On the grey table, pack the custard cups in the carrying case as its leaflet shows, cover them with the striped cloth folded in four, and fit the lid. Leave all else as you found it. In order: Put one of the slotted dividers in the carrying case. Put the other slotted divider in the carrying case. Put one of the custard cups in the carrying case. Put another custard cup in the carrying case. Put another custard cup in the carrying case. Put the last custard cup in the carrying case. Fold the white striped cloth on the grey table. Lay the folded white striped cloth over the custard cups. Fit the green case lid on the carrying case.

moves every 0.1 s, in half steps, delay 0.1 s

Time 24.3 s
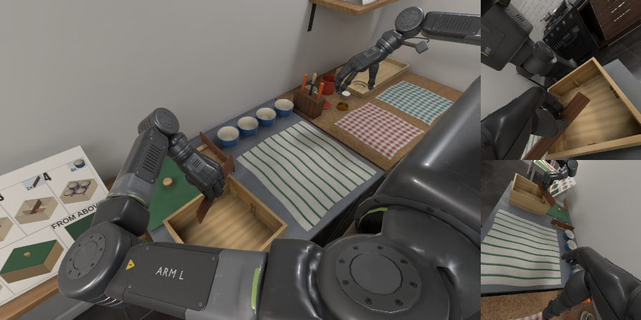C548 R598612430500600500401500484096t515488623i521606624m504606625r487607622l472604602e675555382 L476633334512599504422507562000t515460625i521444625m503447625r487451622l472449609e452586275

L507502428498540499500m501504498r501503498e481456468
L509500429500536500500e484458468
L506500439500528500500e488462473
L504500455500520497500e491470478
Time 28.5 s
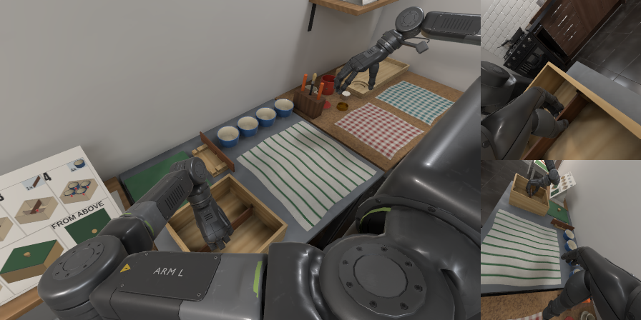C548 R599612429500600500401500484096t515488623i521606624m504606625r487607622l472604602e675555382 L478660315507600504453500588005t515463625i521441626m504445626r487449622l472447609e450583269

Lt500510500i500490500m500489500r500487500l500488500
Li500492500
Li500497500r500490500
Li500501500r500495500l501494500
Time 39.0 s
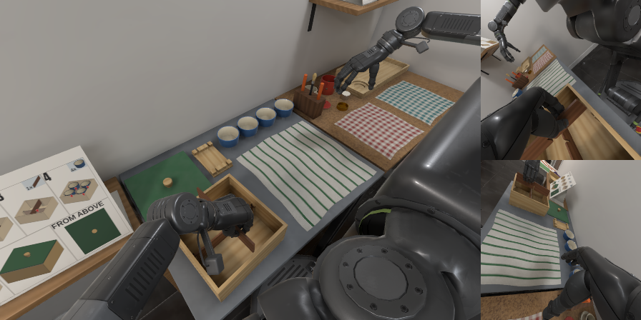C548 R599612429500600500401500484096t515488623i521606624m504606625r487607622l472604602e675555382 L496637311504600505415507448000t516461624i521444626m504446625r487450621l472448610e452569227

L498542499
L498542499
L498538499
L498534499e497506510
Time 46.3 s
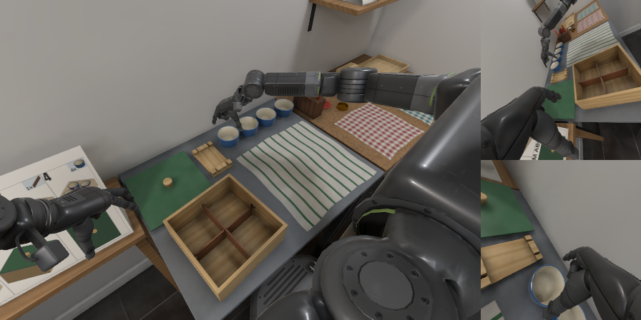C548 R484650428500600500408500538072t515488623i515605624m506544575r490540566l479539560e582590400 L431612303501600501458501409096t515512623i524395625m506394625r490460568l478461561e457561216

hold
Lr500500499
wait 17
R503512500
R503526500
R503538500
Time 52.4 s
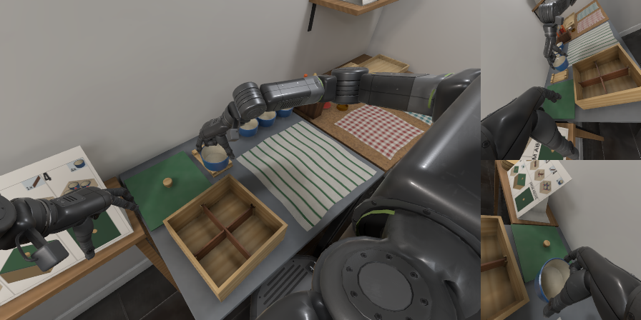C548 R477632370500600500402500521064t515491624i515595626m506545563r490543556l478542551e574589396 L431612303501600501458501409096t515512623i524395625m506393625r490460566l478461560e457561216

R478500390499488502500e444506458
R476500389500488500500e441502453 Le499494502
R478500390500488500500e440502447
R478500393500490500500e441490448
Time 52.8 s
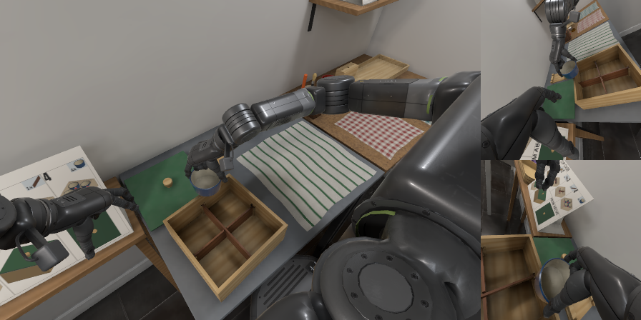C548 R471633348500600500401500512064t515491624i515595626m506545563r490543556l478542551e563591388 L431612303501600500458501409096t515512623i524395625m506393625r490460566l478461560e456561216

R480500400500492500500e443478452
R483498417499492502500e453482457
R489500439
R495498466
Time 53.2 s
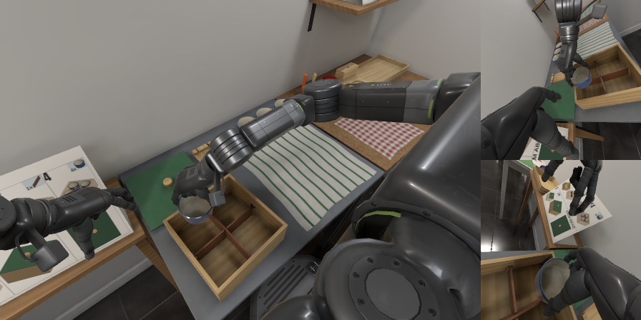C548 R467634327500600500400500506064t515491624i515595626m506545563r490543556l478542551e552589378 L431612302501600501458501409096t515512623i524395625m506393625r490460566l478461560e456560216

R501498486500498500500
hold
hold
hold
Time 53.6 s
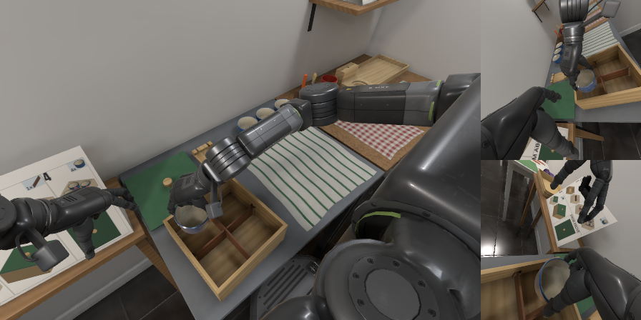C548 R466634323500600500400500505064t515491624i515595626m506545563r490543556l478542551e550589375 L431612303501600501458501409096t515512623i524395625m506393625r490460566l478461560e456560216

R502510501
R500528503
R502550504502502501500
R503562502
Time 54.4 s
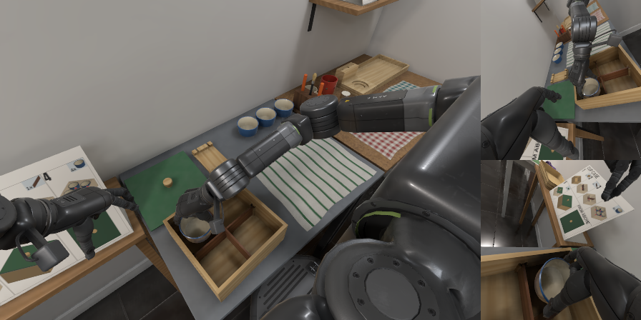C548 R465652323500600500400500505064t515491624i515595626m506545563r490543556l478542551e552597372 L431612303501600501458501409096t515512623i524395625m506393625r490460566l478461560e456560216

R503532500
R503522500e506520485
R503512500
hold
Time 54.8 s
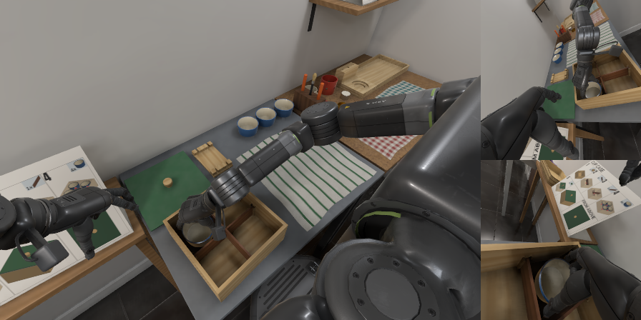C548 R466659323500600500400500505064t515491624i515595626m506545563r490543556l478542551e553601370 L431611302501600501458501409096t515512623i524395625m506393625r490460566l478461560e456560216

hold
hold
Rt500510502i501490501
Rt500499500i500499500
R503496500i500501500
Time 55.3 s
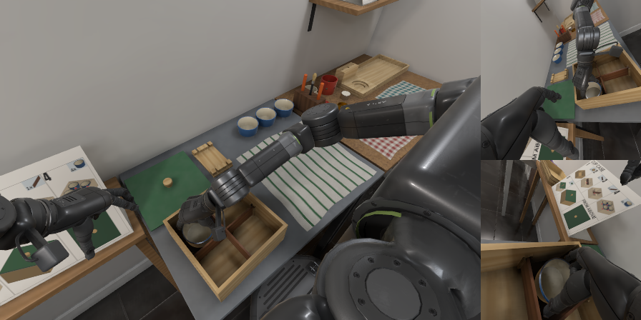C548 R465659323500600500400500505064t515491624i515595625m506545563r490543556l478542551e554602370 L431612302501600501458501409096t515512623i524395625m506393625r490460566l478461560e456560216

R503492500t500499499i499502500
R502476501t500499499i500502500
R502454501t500498499i500502500
R503428500i501508499m500499504r500500503l500499503
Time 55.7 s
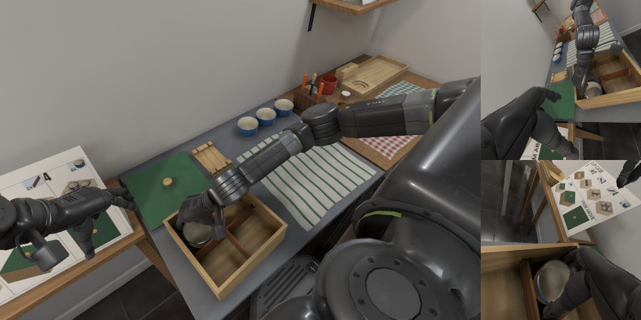C548 R465656323500600500400500505067t515490623i515598625m506545563r490543556l478542551e554601370 L431612302501600501458501409096t515512623i524395625m506393625r490460566l478461560e456560216

R504410501498498499500m500498507r500499504
R505402506i500505499m500498508r500497505l501498506
R508408519m500500506r500498506l500499503e490450527
R517434543501504498500m500501505r500500504l501498504e505448544
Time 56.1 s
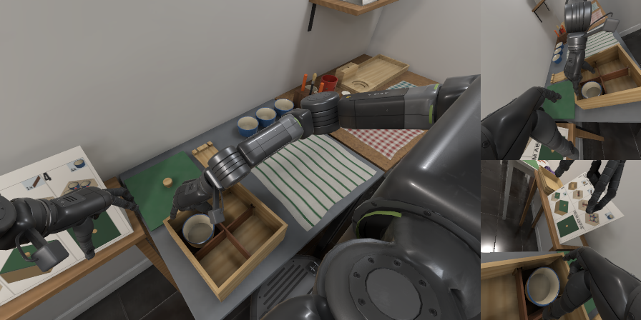C548 R466639324500600499400500504071t515488623i515606624m506543570r490541561l478540555e552595374 L431612302501600501458501409096t515512623i524395625m506393625r490460566l478461560e456560216

R527462570500506500500r500501503l501499503
R537486593500510500500r500500502
R542496607500512500500l500500502
R546500612500514500500r500499501
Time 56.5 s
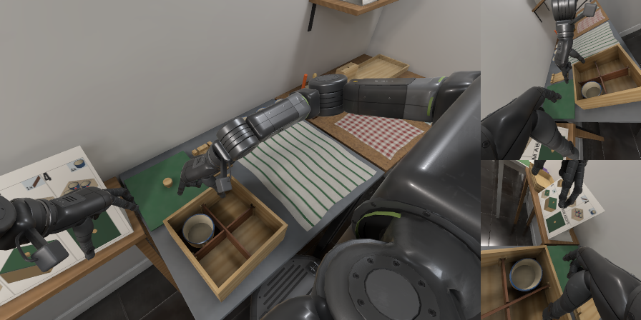C548 R471632339500600500400500510072t515488623i515605624m506544574r490541565l479539558e557588384 L431612303501600501458501409096t515512623i524395625m506393625r490460566l478461560e456560216

R544502611500514500500r500500501e566492555
R544502611500514500500r500500501
R544500611500516500500
R546500612500516500500
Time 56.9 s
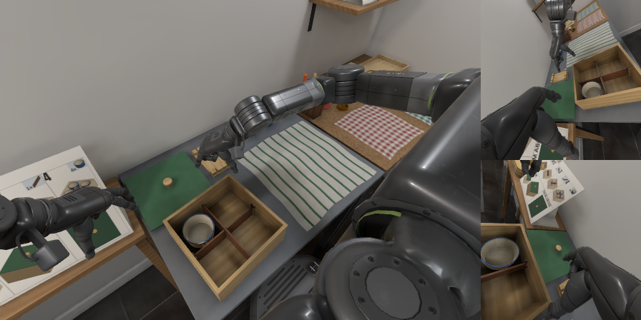C548 R480633362500600500402500520072t515488623i515605624m506544574r490540566l478539559e572587396 L431612303501600501458501409096t515512623i524395625m506393625r490460566l478461560e456560216

R546502612500516500500
R544502611501516498500e561486529
R544502611501518498500e556484525
R544500611500518500500e556486522
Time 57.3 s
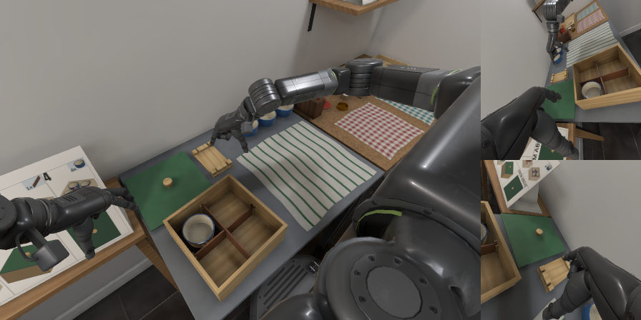C548 R489633385500600500405500531072t515488623i515605624m506544574r490540566l478539559e586586403 L431611303501600501458501409096t515512623i524395625m506393625r490460566l478461560e456560216

R544502614500518500500e554490518
R544500611500516500500e549488515
R544500611500514500500
R544500611500514500500
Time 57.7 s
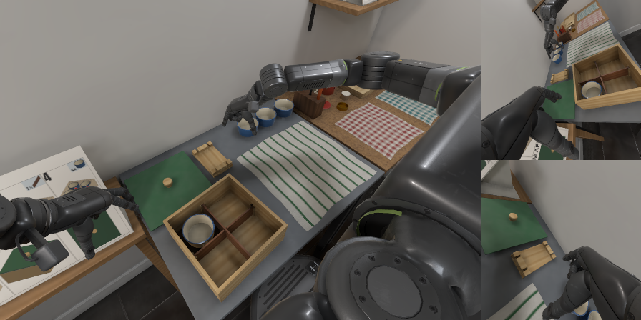C548 R497634408501600500409501542072t515488623i515605624m506544574r490540566l478539559e597583407 L431612303501600501458501409096t515512623i524395625m506393625r490460566l478461560e456560216

R544502611500514500500
R540512610502514501500
R532526607502512501500
R517548590
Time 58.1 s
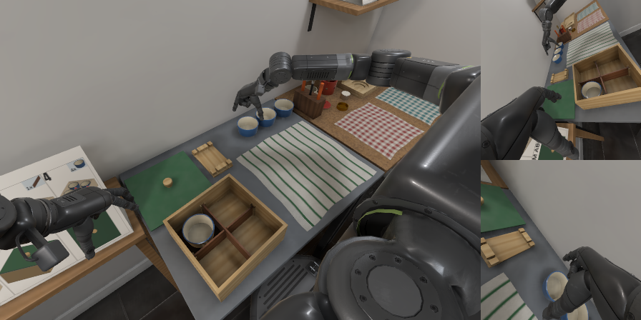C548 R505636430500600500414500550072t515488623i515605624m506544574r490540566l478539559e604582409 L431612303501600501458501409096t515512623i524395625m506393625r490460566l478461560e456560216

R501562568
R492562544e464518491
R490546523
R494524508
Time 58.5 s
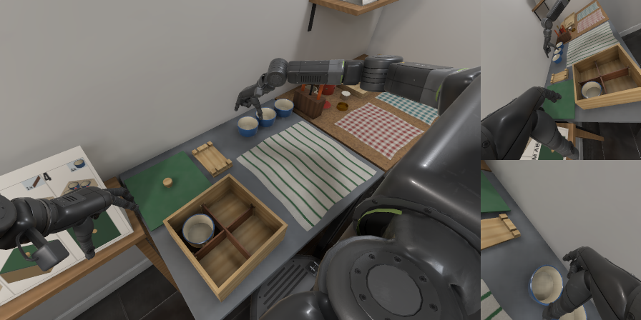C548 R505648443500600499415501552072t515488623i515605624m506544574r490540566l478539559e600586407 L431612303501600500458501409096t515512623i524395625m506393625r490460566l478461560e456560216

R500508500500502500500
hold
hold
hold
hold
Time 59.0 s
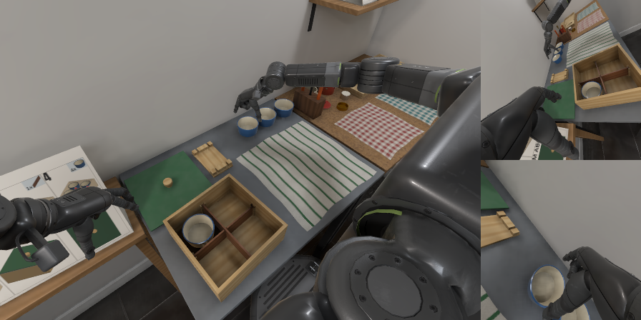C548 R504650444500600500415501553072t515488623i515605624m506544574r490540566l478539559e598587406 L431612303501600501458501409096t515512623i524395625m506393625r490460566l478461560e457560216

hold
R500498500
hold
hold
hold
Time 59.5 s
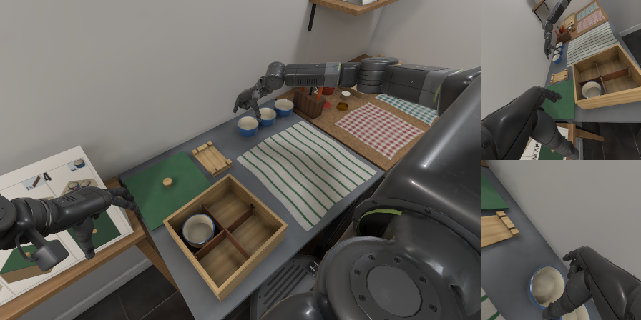C548 R504650444500600500415501553072t515488623i515605624m506544574r490540566l478539559e598587406 L431612303501600501458501409096t515512623i524395625m506393625r490460566l478461560e457560216

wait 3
R503512500
R506526499
R507538498502500501500
R506540499
R506540499
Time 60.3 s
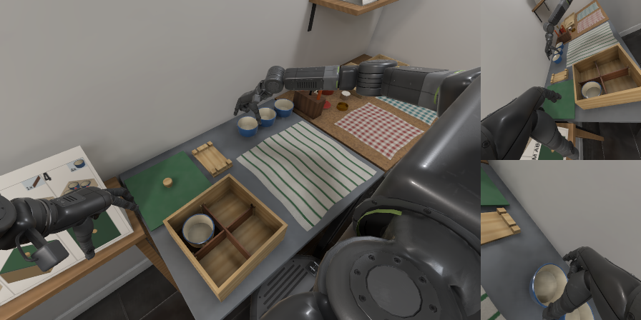C548 R504654444500600500415500553072t515488623i515605624m506544574r490540566l478539559e597589405 L431612303501600501458501409096t515512623i524395625m506393625r490460566l478461560e457560216

R504532498
R504518498
hold
hold
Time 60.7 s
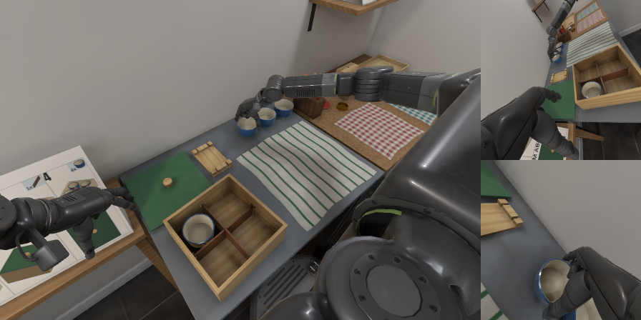C548 R505661444500600500415500553072t515488623i515605624m506544574r490540566l478539559e596592404 L431612303501600501458501409096t515512623i524395625m506393625r490460566l478461560e457560216

hold
Rt500510502i500497501
Rt500511502i500496502
Ri500496501
Rt500501501i500497501
Rt500508502i500493502m500500499r500500499
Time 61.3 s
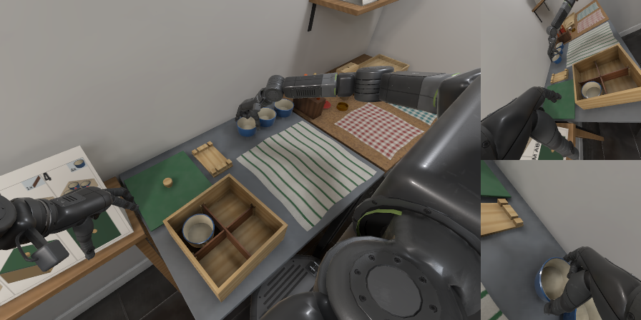C548 R505661444500600500415500553063t515495624i515603625m506544574r490540566l478539559e596592404 L431612303501600501458501409096t515512623i524395625m506393625r490460566l478461560e457560216

Rt500518502i500487503m500500497r500500497l501500498
Rt501525502i500482503
Rm500500497r500500497l501501497
Rt500520501i500481503m500500497r500500497l501501497
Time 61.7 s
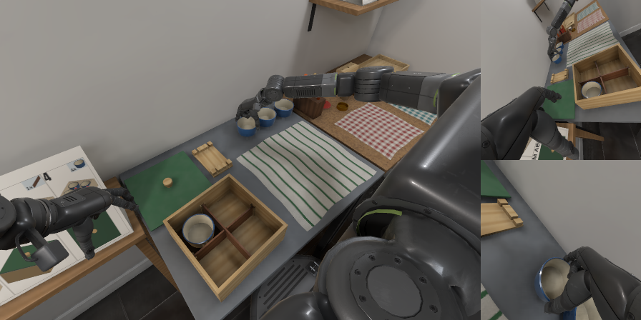C548 R505661444500600500415500553061t515497625i515601625m506544572r490540564l479539558e596592404 L431612303501600501458501409096t515512623i524395625m506393625r490460566l478461560e456560216

Rm500500497
Rm500500497r500500497l500500498
Rm500500497r500500497l500500498
hold
R503494500m500500497r500501497l500501498
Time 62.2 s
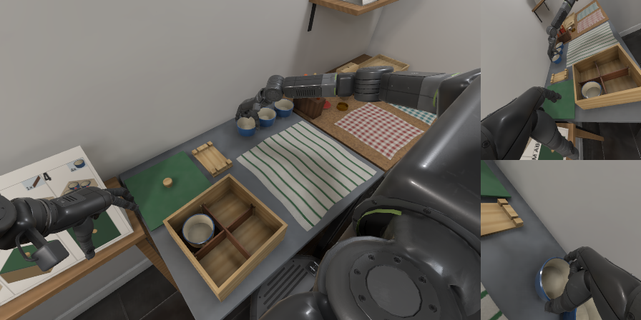C548 R505661444500600500415500553060t515497625i515600625m506544567r490540560l479540554e596592404 L431612303501600501458501409096t515512623i524395625m506393625r490460566l478461560e457560216

R506478499
R508454496
R513424492m500501498r499501499l500501499
R517406488e536458522
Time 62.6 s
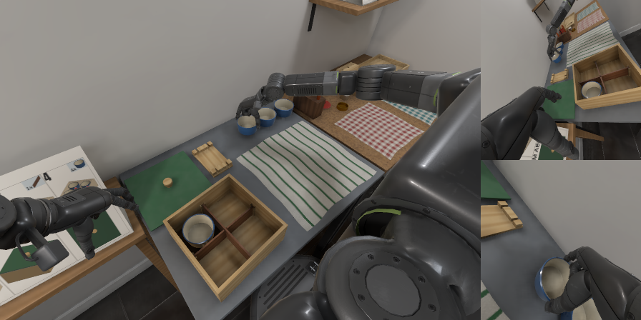C548 R505658443500600500415500553060t515498625i515600625m506544565r490541557l479541552e598591405 L431612303501600501458501409096t515512623i524395625m506393625r490460566l478461560e457560216

R517396480e536452522
R515400466499498502500r500501499l500501499e531456518
R508418443497490500500
R499436422498480499500
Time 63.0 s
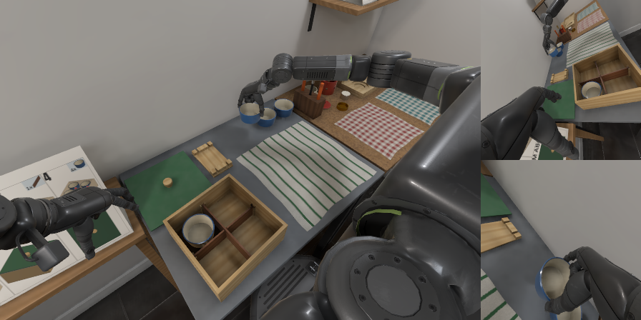C548 R508639439499600501415499552060t515498625i515600625m506545563r490542557l478542552e606582409 L431612303501600501458501409096t515512623i524395625m506393625r490460566l478461560e457560216

R491464403500470500500
R486484396500462500500
R486498396498460499500
R484500402498460499500
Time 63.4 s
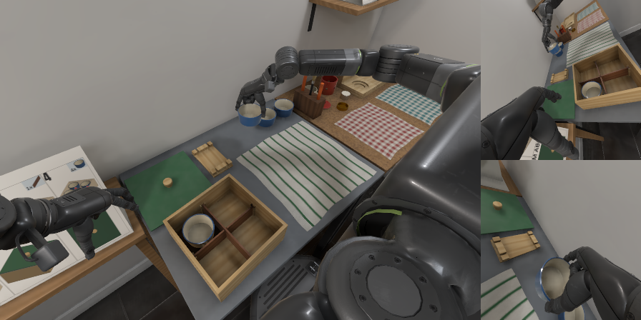C548 R507630421500600501407499536060t515498625i515600625m506545563r490543556l478542551e609580410 L431612303501600501458501409096t515512623i524395625m506393625r490460566l478461560e456560216

R486500409499460502500
R486500412499460502500
R488500416500460500500e478498499
R488500416500460500500
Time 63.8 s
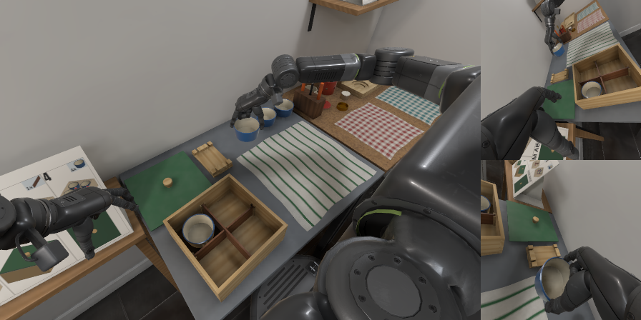C548 R503631402500600500400500508060t515498625i515600625m506545563r490543556l478542551e606582409 L431612303501600501458501409096t515512623i524395625m506393625r490460566l478461560e456560216

R489498419499460502500
R487500420497460500500
R487498420500460500500
R489498422500460500500
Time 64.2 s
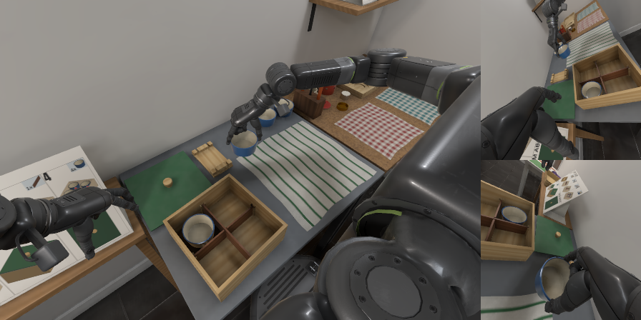C548 R500631386500600500402500480060t515498625i515600625m506545563r490543556l478542551e600582408 L431612303501600501458501409096t515512623i524395625m506393625r490460566l478461560e456560216

R489498424500462500500
R488500423500460500500
R489500422500460500500
R489500422499460502500
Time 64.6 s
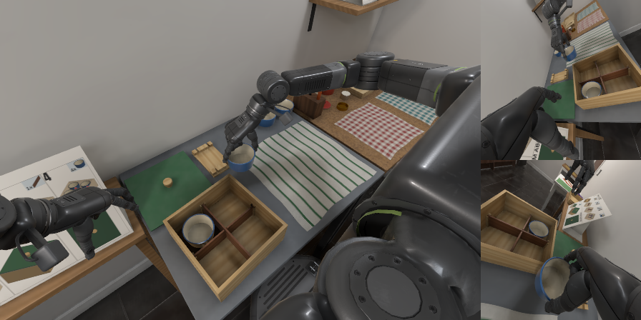C548 R497632370500600500411500453060t515498625i515600625m506545563r490543556l478542551e592583406 L431612303501600501458501409096t515512623i524395625m506393625r490460566l478461560e456560216

R489498422497460500500e449502481
R488498423498462499500
R489498422500462500500
R490500420500460500500
